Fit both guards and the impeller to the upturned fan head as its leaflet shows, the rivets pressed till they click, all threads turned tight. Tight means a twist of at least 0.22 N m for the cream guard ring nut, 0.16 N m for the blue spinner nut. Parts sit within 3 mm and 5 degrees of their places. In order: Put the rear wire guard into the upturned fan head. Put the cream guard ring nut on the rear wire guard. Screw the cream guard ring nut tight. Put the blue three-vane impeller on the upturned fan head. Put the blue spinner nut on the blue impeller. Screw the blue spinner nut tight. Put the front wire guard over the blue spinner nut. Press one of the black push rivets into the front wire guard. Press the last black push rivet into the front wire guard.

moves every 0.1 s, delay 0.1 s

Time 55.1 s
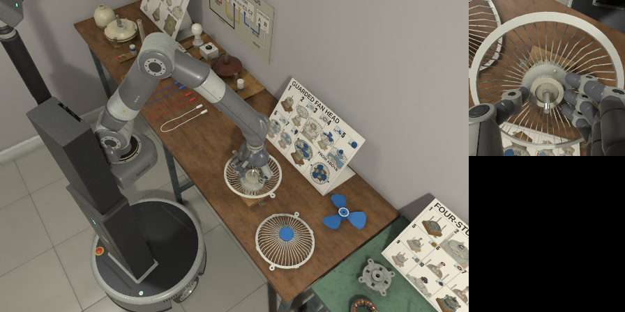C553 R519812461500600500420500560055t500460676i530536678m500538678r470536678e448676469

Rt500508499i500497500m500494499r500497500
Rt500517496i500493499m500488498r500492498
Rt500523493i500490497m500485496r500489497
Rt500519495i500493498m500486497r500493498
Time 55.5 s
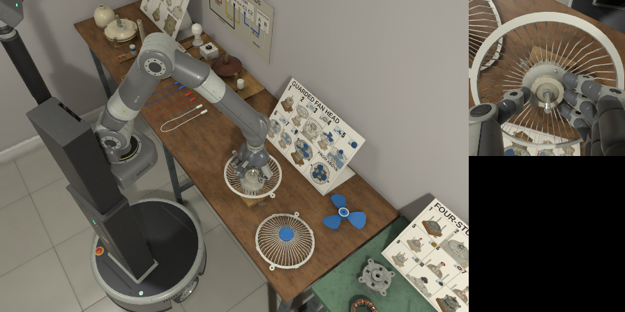C553 R519812461500600500420500560052t500463675i530530677m500538678r470529677e448676469

R499500501500512500500t500516496i500496499r500496499
R498500501500534500500t500512498i500500501m500487498r500500501
R498500501500548500500t500509498i500502501m500489498r500501501
R498500501500553500500t500506499i500503501m500490499r500503501e501501517
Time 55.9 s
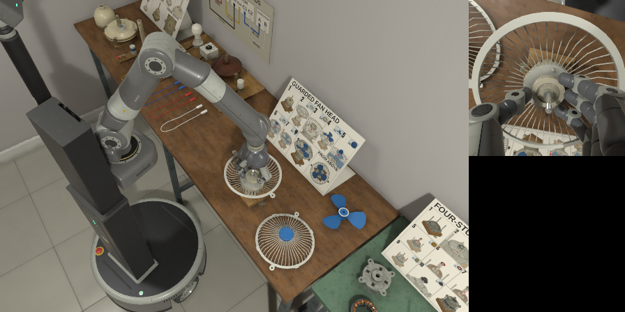C553 R520812460500600500444500583051t500464675i530526676m500539678r470525676e448676472

R499501501500553500500t500504499i500503501m500491499r500503501
R499501501500553500500t500503500i500504501m500492499r500504501
R499500501500553500500t500503500
R499500501500553500500m500493499
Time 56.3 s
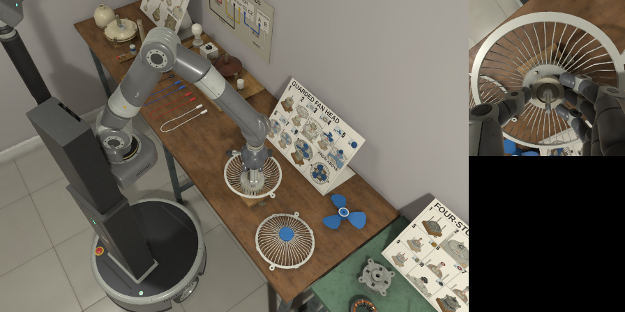C553 R519812460500600500522500598053t500463676i530530677m500539679r470529677e449676479

R499501501500553500500m500492499e502504519
R500501501500552500500t500505499
R500501501500552500500t500506499m500491499
R499501500500552500500i500499500
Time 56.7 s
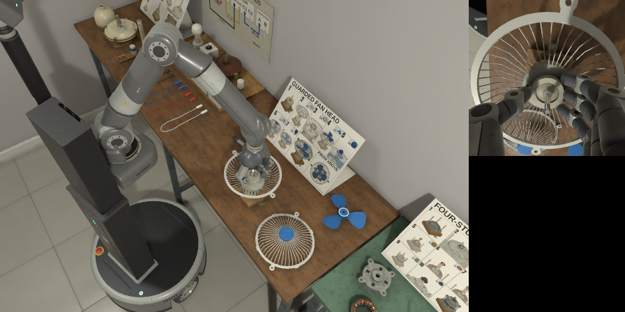C553 R519812461500600500586500551052t500462676i530531678m500538679r470530677e450678488

R500501501500552500500
R500501501500553499500m500493499e503508523
R500501500500553499500
R500501501500552500500
